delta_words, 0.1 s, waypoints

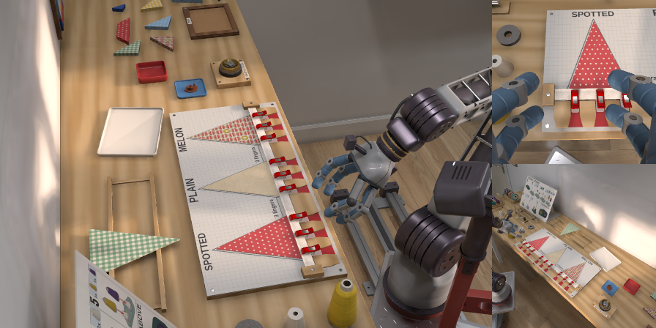R 173 907 929, -66 74 -14, -21 -1 98, 62, tips 18 -39 147, 18 39 147, -18 39 147, -18 -39 147. Base. Camera 1074, 0 66 75, 100 -1 0

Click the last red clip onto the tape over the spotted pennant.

R up 12 tipaway 0 close 2t500501500i500500500m500499500r500501500 B500500500
